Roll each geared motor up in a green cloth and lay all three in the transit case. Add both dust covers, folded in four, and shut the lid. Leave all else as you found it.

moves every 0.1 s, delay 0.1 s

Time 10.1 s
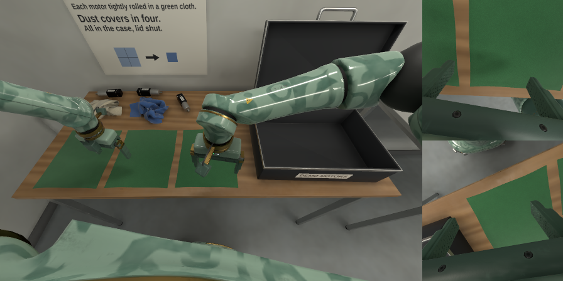C553 R504611305500600500401500517110e572530298 L409629330500600500598500482110e382519291 E510553

hold
E510505
E536518
E568535
E594548
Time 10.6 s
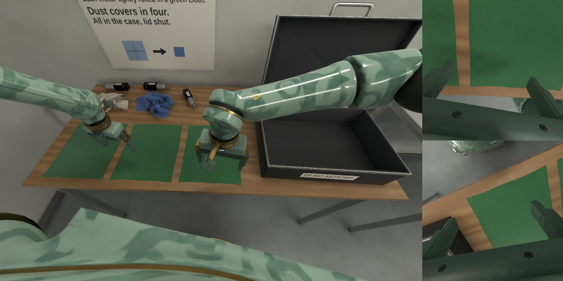C555 R510610305500600499403500524110e577529293 L417628337500600500597500475110e387519300 E514555

E601552
E586544
E554528
hold
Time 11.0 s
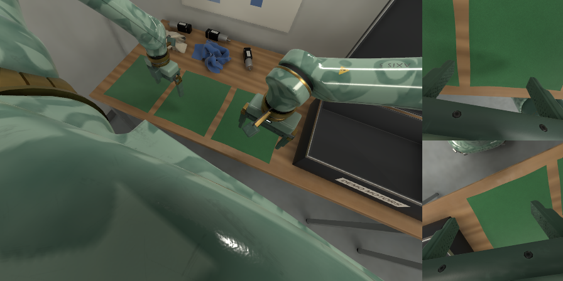C567 R537607299500600500420500560110e594526262 L464625365500600500580500440110e423515342 E537567

hold
hold
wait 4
R499500499500500501500
R497500498499501502500
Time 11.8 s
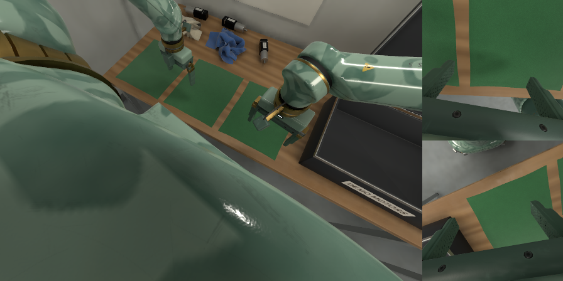C569 R541606297500600500423500564110e596525257 L472625367500600500576500435110e429515347 E540569

R494499497498503504500e501499499 L500499499
R491499496498504507500e502498498
R488498495497506509500e505501496
R486497494496507512500e505503496
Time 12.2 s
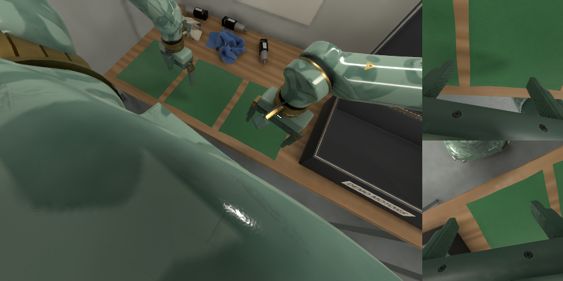C569 R539606297494600498426497567110e596526257 L472625367500600500576500435110e429515347 E540569

R483495495496509514500e506502495
R480493496495511516500e506504495
R478490497494513518500e507505494
R476486499494515520500e508504493
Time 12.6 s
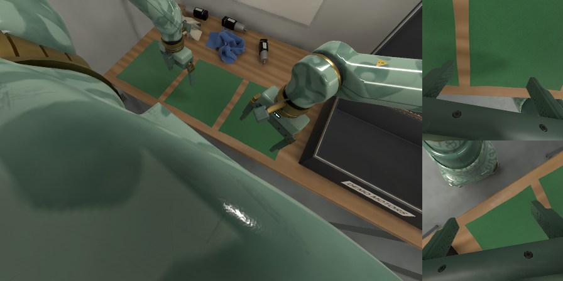C569 R531604294474596493437488577110e599527255 L472625367500600500576500435110e429515347 E540569

R476482503494518522500e510504491
R477478507493521524500e511506490
R478473512492523525500e511506489
R482470518492525525500e511507489
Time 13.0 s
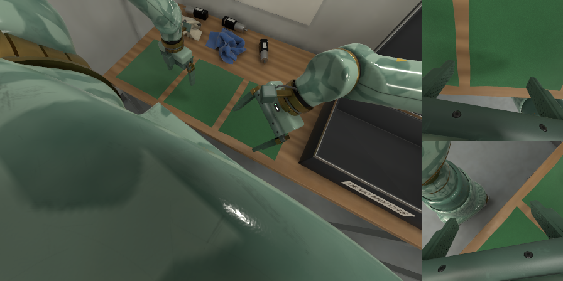C569 R521597296444582496465481592110e602528251 L472624367500600500576500435110e429515347 E540569

R488467525491528526500e512506487
R496465531490531527500e512507486
R505464537489534528500e512506485
R515467541488536527500e512507485
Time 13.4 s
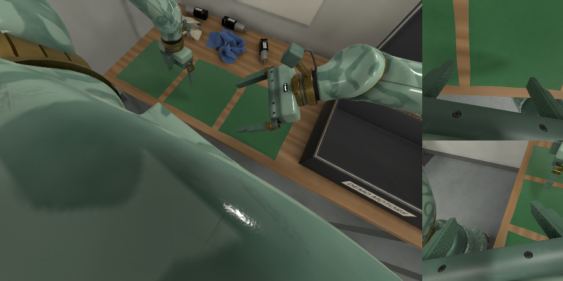C569 R516583306419557515510489599110e607530246 L472624367500600500576500435110e429515347 E540569

R527470545486538527500e512508484
R538474546485539527500e512508483
R549479544484541526500e512508482
R558486541482542526500
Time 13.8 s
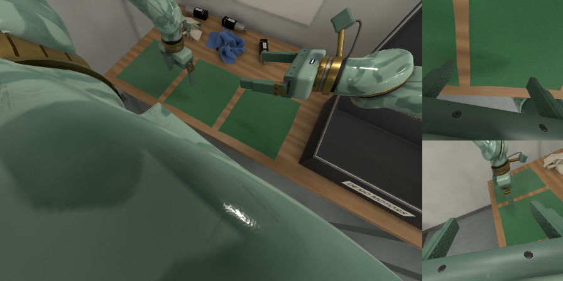C569 R526571325420532551559523578110e611532240 L472625367500600500576500435110e429515347 E540569

R565492535481543526500
R569498528480543526500e509505484
R570504518478543525500e508505485
R568511507477541525500e507504486
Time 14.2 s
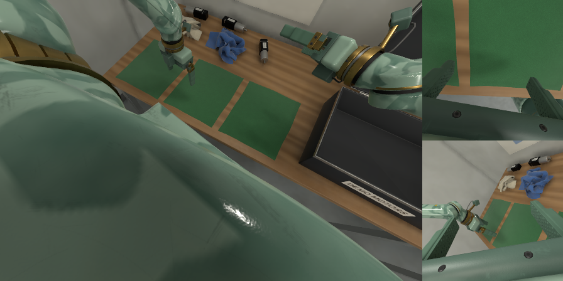C569 R553567340453527584574564521110e615534234 L472624367500600500576500435110e429515347 E540569

R563515496476540524500e506503487
R557518485475539524500e506503487
R548521474475536522500e505502488
R539521467475533520500e505501488
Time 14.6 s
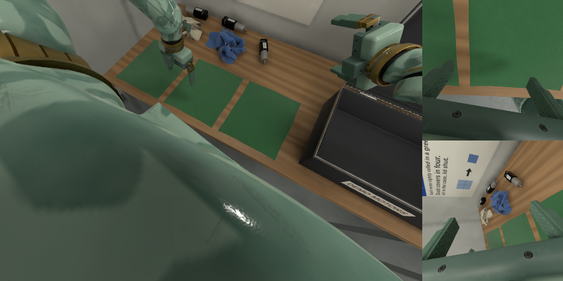C569 R580574339491549587540582458110e618536228 L472624367500600500576500435110e429515347 E540569

R530520461475530518500e504500490
R522519456475527516500e504500490
R515515454476523514500e503499491
R510511454477519512500e503499491
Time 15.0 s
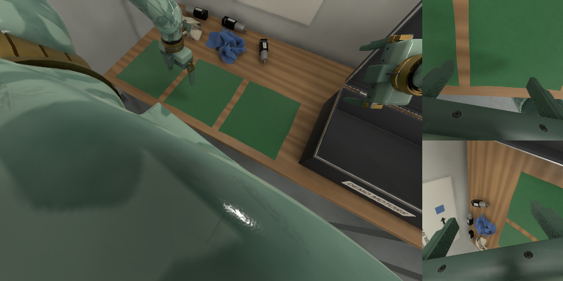C569 R593582323509577563492564424110e620536223 L472624367500600500576500435110e429515347 E540569

R506507454478517510500e503499492
R503504456479514509500e502500494
R501500460481511507500e502499494
R500498463483508506500e502499493
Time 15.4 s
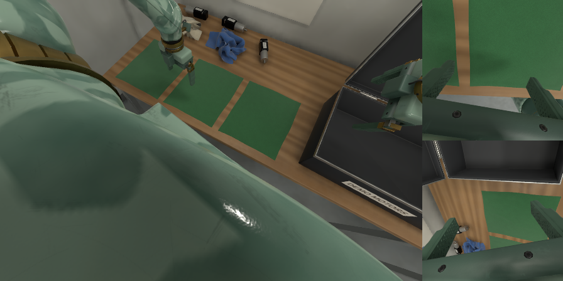C569 R596586304507594534463534414110e621536218 L472624367500600500576500435110e429515347 E540569

R499496467485506505500e501499496
R500495471487505503500e501500496
R500495475489504502500e501500496
R500495479491503502500e501499496
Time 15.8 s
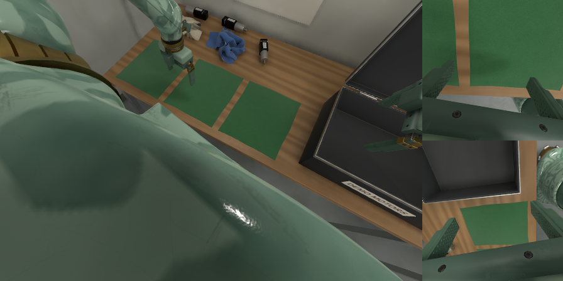C569 R596584289503599513453512413110e622536216 L472624367500600500576500435110e429515347 E540569

R500495484493501502500e500499499
R500496488494501501500e500500500
R500498492496501501500
R500499496
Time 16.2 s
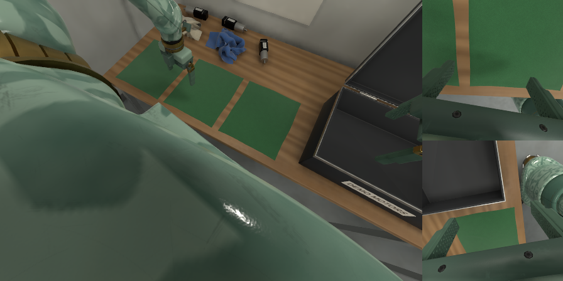C569 R597583282501600502450502414110e623536214 L472624367500600500576500435110e429515347 E540569

R500499498
hold
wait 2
L499499500
L497498501500498500500
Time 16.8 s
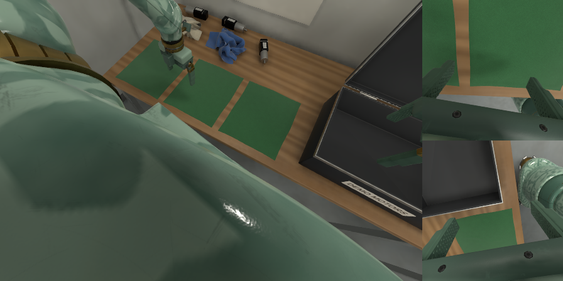C569 R597582281500600500449500414110e623536214 L472624367500600500576500435110e429515347 E540569

L493495503501496501500
L488492505501493501500e488499495
L484489505501491501500e481499492
L481488505501489502500e480500491
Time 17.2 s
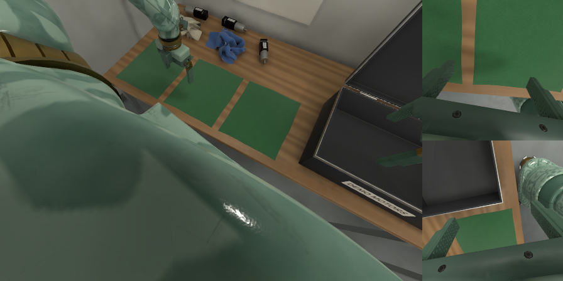C569 R597583281500600500449500414110e623536214 L469622368500600501580501440110e426514345 E540569

L479487504501486502500e477502489
L478488502501484502500e474505487
L479489500500484501500e472507485
L481490497499483501500e473512485
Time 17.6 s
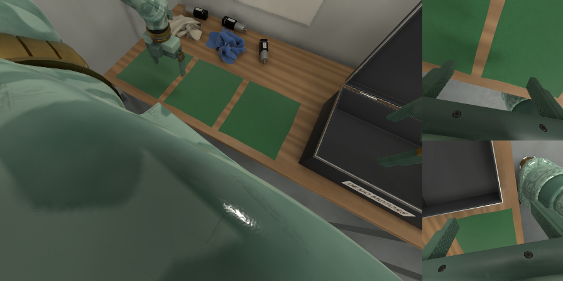C569 R597583281500600500449500414110e623536214 L460617370497600502590503457110e415515340 E540569

L485493494499482500500e473517484
L491496491498483499500e476522485
L498498488497484499500e480530487
L506500487496485499500e484535489
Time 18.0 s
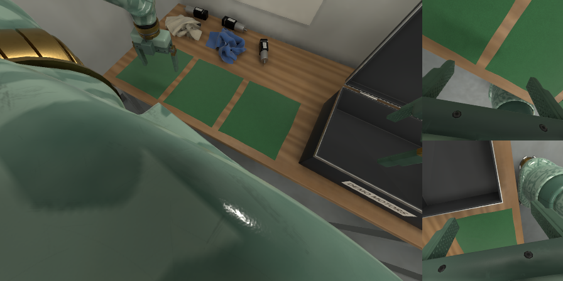C569 R597582281500600500449500414110e623536214 L454614368498600499598502481110e403522333 E540569

L514501487497487498500e489540491
L522500488497490497500e497542494
L530498489498493497500e505541500
L538495491499495497500e512540504
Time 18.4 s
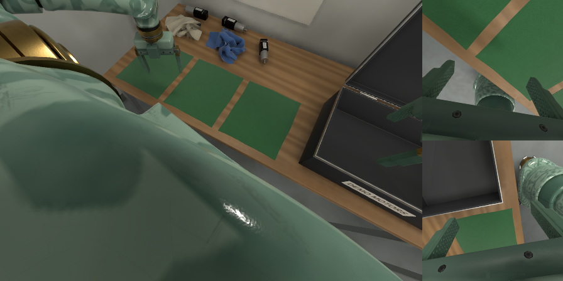C569 R597582281500600500449500414110e623536214 L459614363502600495600498500110e399538330 E540569

L543492493500497497500e520538508
L546488495502499497500e526533512
L548483497505501498500e531526515
L547480498506502498500e534522515
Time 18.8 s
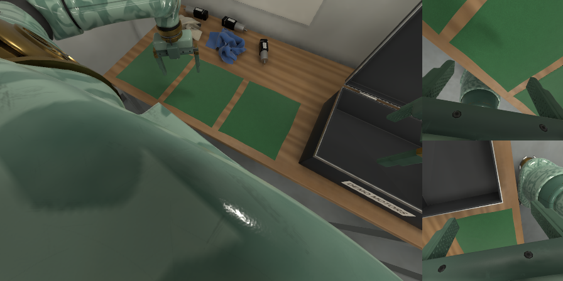C569 R597582281500600500449500414110e623536214 L477611360507600495600494505110e407554333 E540569

L546476500508503497500
L544474500509503497500
L540472501510503498500
L536472501510503498500
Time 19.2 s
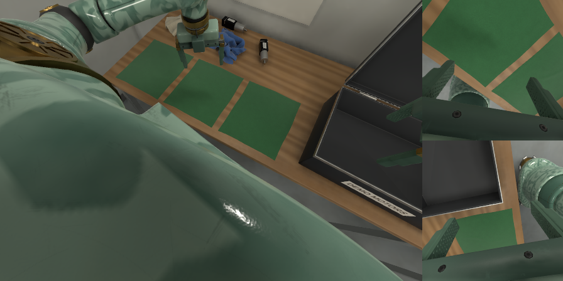C569 R597583281500600500449500414110e623536214 L496601360510599506600490501110e422562340 E540569

L532474501509503498500
L527476500509503498500
L521479500508502498500e521499506
L516483499506502498500
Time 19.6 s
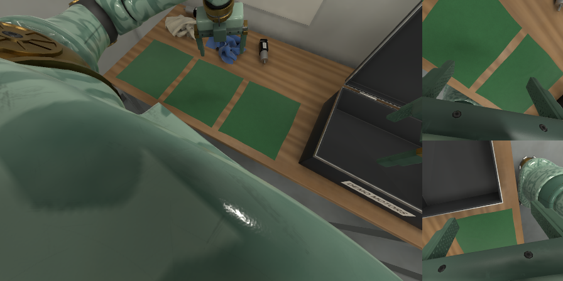C569 R597583281500600500449500414110e623536214 L510590360512597520599488495110e435560345 E540569

L510489499504501498500
L504494500
hold
hold
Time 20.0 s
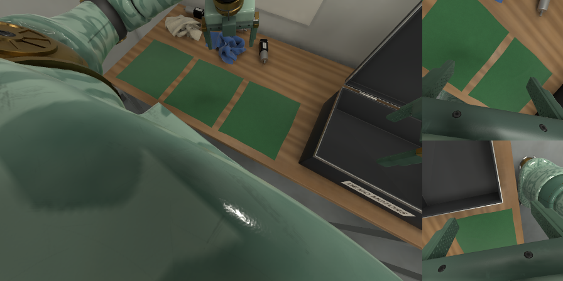C569 R597583281500600500449500414110e623536214 L515585360515595526599486493110e440560347 E540569

hold
E493495
E471480
E439459
E411441
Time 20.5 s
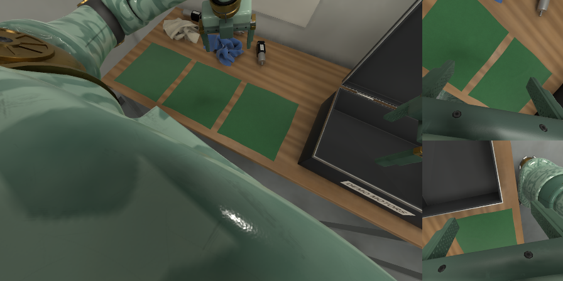C567 R595583284500600500452500412110e623536218 L511585360514596526599486496110e436560344 E538567

E399434
E410441
E440460
hold
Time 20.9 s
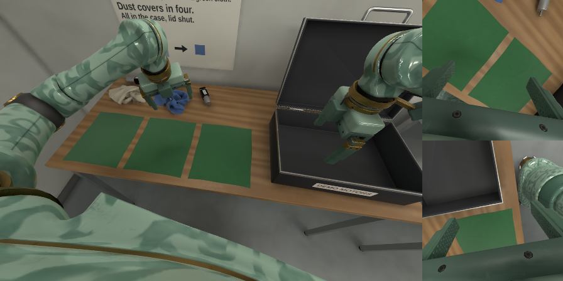C553 R570587312500600500489500401110e621541261 L463589351503596529593486534110e400565308 E516553

hold
hold
hold
hold
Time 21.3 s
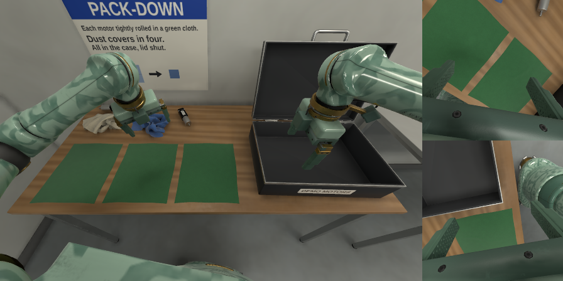C549 R561589318500600500500500400110e617542273 L451591345500596530589486543110e392566296 E510549

hold
L500500500
R500504500e500500501 L500504500e495493502
R500511500e501503502 L500511500e490489504
R500519500499500500500e502509503 L500519500e489493505
R500524500e503515504 L500524501e492502504
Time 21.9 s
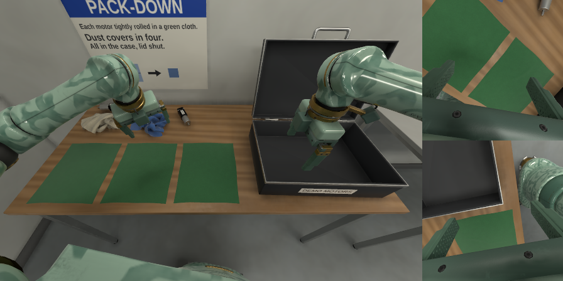C549 R560589317500600500500500400110e617539272 L450591345500596530589487544110e390560296 E510549

R500528500e503519504 L500528500499500500500e493508503
R500526500e503519504 L500526499e495511503
R500522500e503517504 L499521499e496513503
R500519500e503516504 L500519500e496513503
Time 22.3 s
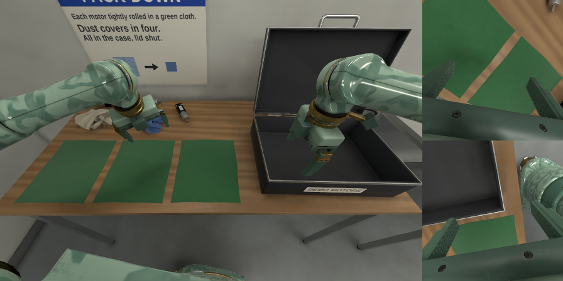C549 R560591314500600499499499400110e618537270 L450593341500596529589487544110e386553294 E510549

R500519499e503516504 L500519500e497513503
R500519499e503515504 L500518499e497512503
R500516499e503513503 L500516499e496511503
R500509499e503509503 L500510499501500500500e497508504
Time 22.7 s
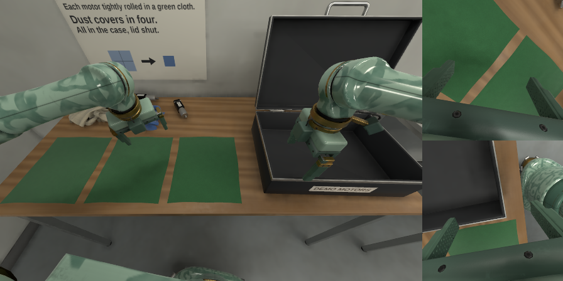C549 R559591311500600499500499400110e618536269 L449593338500596529589487543110e384551292 E510549

R500503499501500500500e502503502 L500503499e497502502
hold
hold
hold
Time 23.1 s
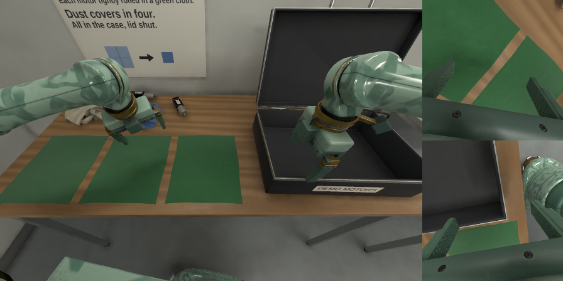C549 R559588309500600500500500400110e619533268 L449590336500595530589487543110e383548292 E510549

hold
hold
R500500499 B503500500
B507501500
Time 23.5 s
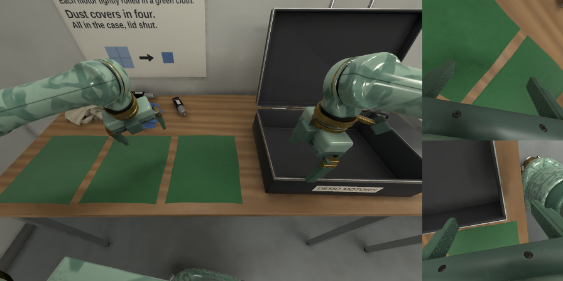C549 R559588309500600500500500400110e619534268 L449590336500596530589487543110e383548292 E510549

B511502500
B515503500
B518503500
B520503500
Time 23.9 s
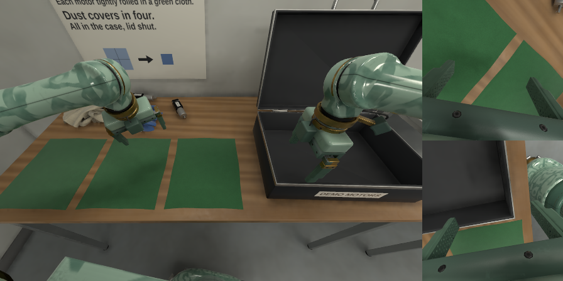C549 R559588309500600500500500400110e619534267 L449590336500596530589487543110e383548291 E510549

B523504500
B525504500
L499500500 B525504500
B525504500
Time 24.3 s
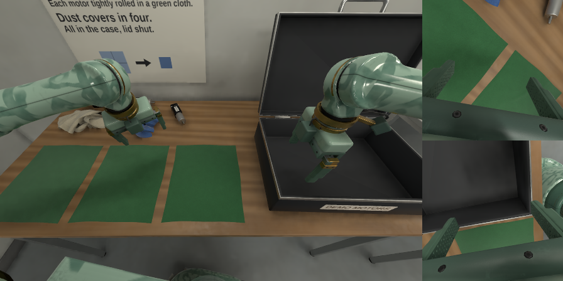C549 R559588309500600500500500400110e619534266 L449591336500596530589487543110e383548290 E510549

B524504500
B522504500
B520503500
B517503500
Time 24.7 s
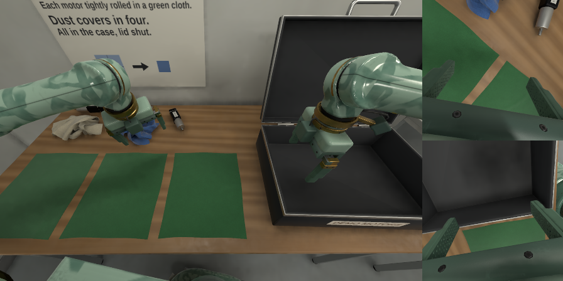C549 R559588309500600500500500400110e619534266 L449591336500596529589487543110e383548290 E510549

B513502500
B509501500
B505501500
hold
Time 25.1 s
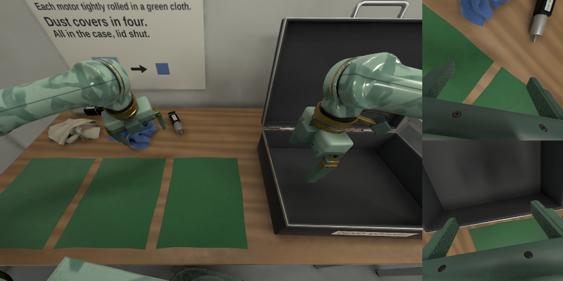C549 R559588309500600500500500400110e619534267 L449591336500596529589487543110e383548291 E510549

hold
hold
hold
L505506517500500500495
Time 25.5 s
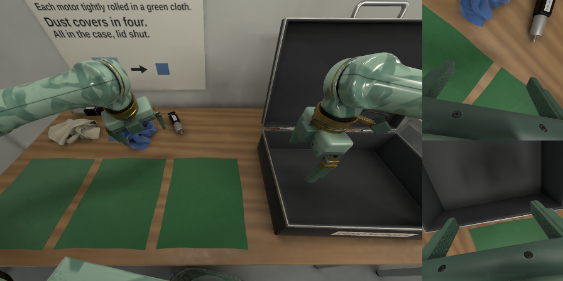C549 R559588309500600500500500400110e619534268 L449590336500596530589487543110e383548292 E510549

L510512533500500500489
L512516541
L512515541501500500494
L512514540
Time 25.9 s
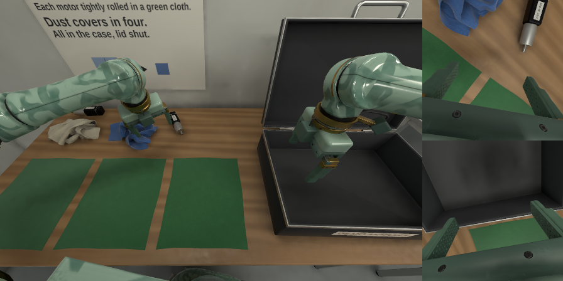C549 R559588309500600500500500400110e619534268 L453596350500596529589487544093e390552297 E510549

L512514540501500500495
L512515541
L512515541501500500494
L512514540
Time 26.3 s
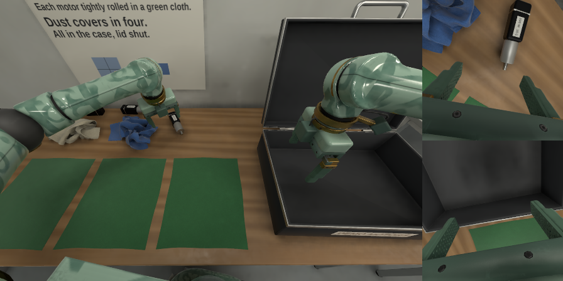C549 R559588309500600500500500400110e619534268 L458602367500596528589487544082e402556304 E510549

L511513538
L507508524
hold
hold
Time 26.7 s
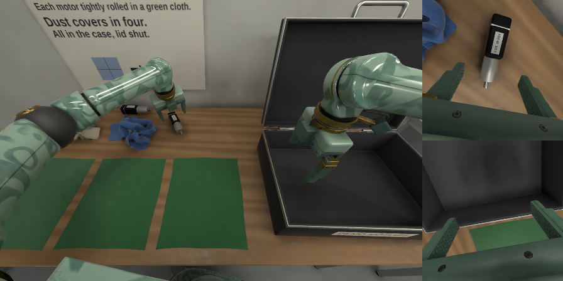C549 R559588309500600500500500400110e619534268 L462607380500596528589487544082e414559309 E510549

L499499500
hold
L500502501500501500495
L499510507500501504500
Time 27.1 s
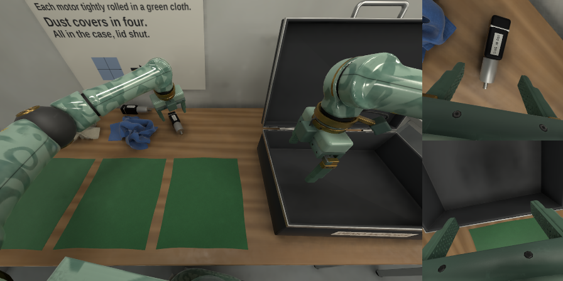C549 R559588309500600500500500400110e619534268 L462607380500596529589487544079e414559310 E510549

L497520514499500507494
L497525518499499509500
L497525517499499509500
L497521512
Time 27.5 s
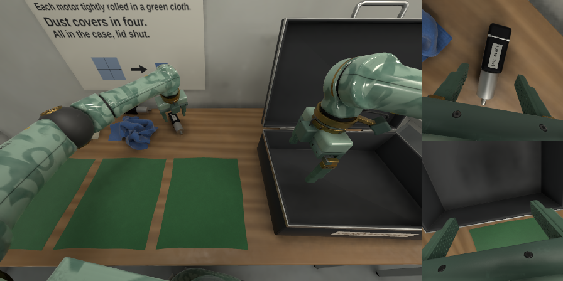C549 R559588309500600500500500400110e619534268 L461615386490596527590497544071e422561312 E510549

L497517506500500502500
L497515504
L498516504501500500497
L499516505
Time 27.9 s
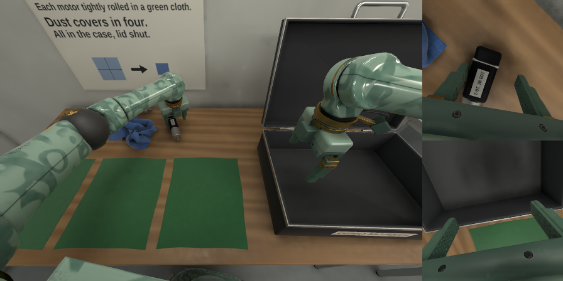C549 R559588309500600500500500400110e619534268 L460623390487596526590500544070e431563313 E510549

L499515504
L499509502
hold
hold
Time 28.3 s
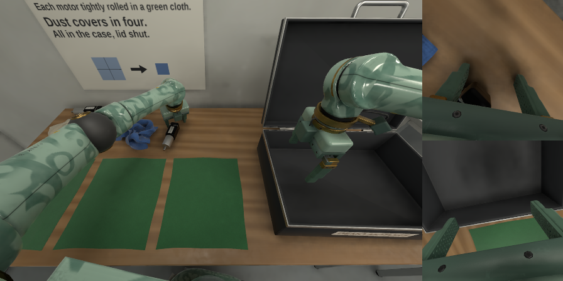C549 R559588309500600500500500400110e619534268 L460628391487595527590500544069e434565312 E510549

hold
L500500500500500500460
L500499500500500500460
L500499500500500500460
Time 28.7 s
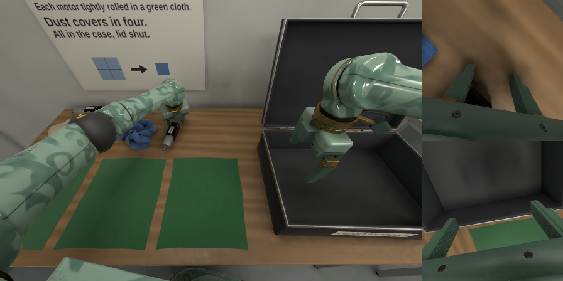C549 R559588309500600500500500400110e619534268 L459628391487595527590500544039e434565312 E510549

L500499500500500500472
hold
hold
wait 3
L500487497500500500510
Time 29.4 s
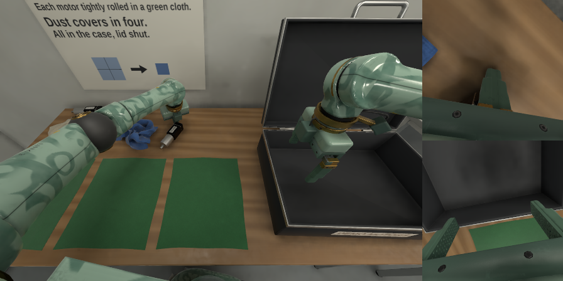C549 R559588309500600500500500400110e619534268 L459628391487595527590500544000e434565312 E510549

L499474495500500500511
L499469494
L499471494499501500511
L500481492497506500500
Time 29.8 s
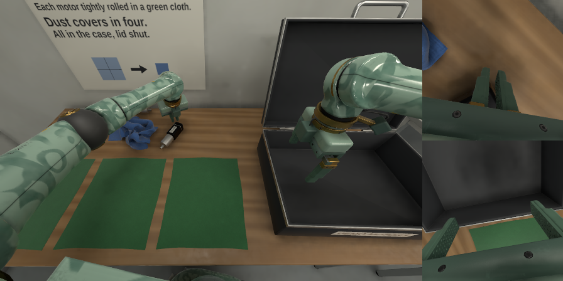C549 R559588309500600500500500400110e619534268 L459620389487595527590500544011e429562312 E510549

L500491489495512499511
L499497488495515499500
L500498488494515499511
L500498488494515499500
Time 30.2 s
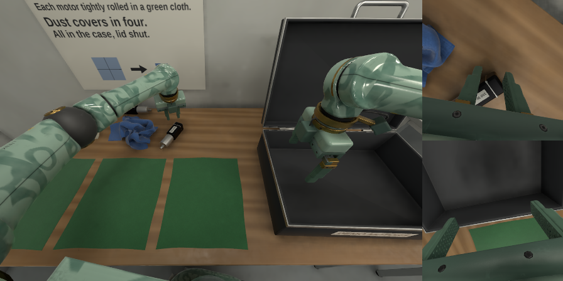C549 R559588309500600500500500400110e619534268 L459615385491597524595501530033e424561312 E510549

L501497488494515499511
L500497488494514499500
L500497488494515499511e493496499
L499497488494515499500
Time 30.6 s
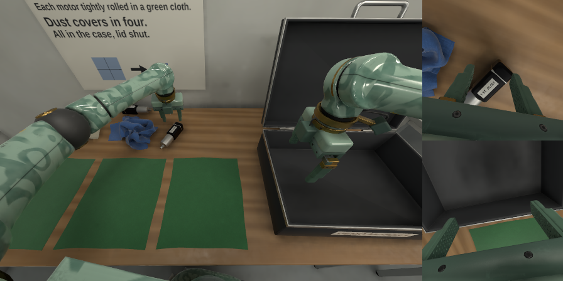C549 R559588309500600500500500400110e619534268 L459614380497599517600502508055e420561311 E510549

L499497488494514499500
L500501488495514499500
L500504489495514500500
L499505490495514501500
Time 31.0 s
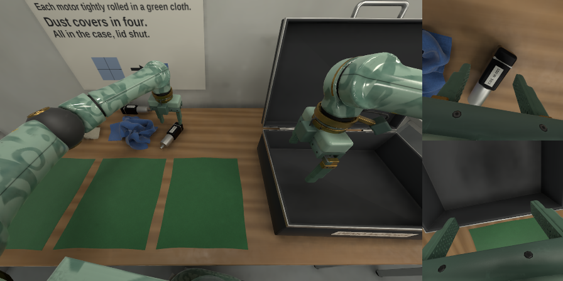C549 R559588309500600500500500400110e619534268 L459613375501600509599500486066e418561310 E510549

L499505490496514501503
L499506489496514501500
L499505490496514501500
L499503494497509501500
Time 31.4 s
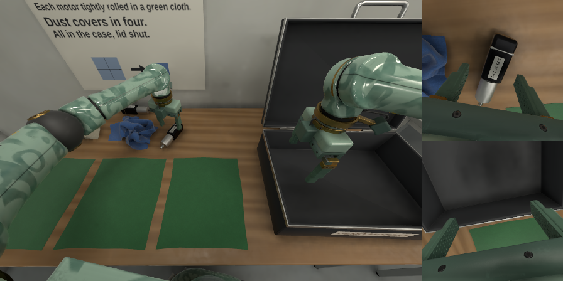C549 R559588309500600500500500400110e619534268 L459616371501600503594500466069e417562310 E510549

hold
hold
hold
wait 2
L500507499500499500494
